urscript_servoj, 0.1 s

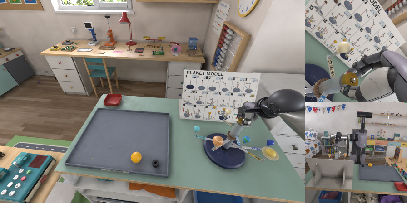R joints 118 97 79 112 -109 -79 39, 435 -416 1033, -2 0 -100, 92 -40 -2, 21, tips 14 23 105, 20 57 105, 5 58 105, -8 34 53. Torso joints 759. Base. Head -8 41. Camera 133 -14 1441, 75 -10 -65, -14 -99 0
servoj([2.0629, 1.6856, 1.3772, 1.9610, -1.9087, -1.3764, 0.6820])
rq_move(188)
set_thumb([0.014, 0.023, 0.105])
set_index([0.020, 0.057, 0.105])
set_middle([0.005, 0.058, 0.105])
set_ring([-0.008, 0.034, 0.053])
set_torso([0.759])
set_base([0.000, 0.000, 0.0000])
set_head([-0.1390, 0.7137])

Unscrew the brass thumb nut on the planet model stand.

servoj([2.0917, 1.7082, 1.3582, 1.7952, -1.5363, -1.2465, -0.0600])
rq_move(234)
set_thumb([0.015, 0.044, 0.098])
set_index([0.018, 0.047, 0.103])
set_middle([0.005, 0.048, 0.101])
set_ring([-0.008, 0.034, 0.051])
set_base([0.000, 0.000, 0.0002])
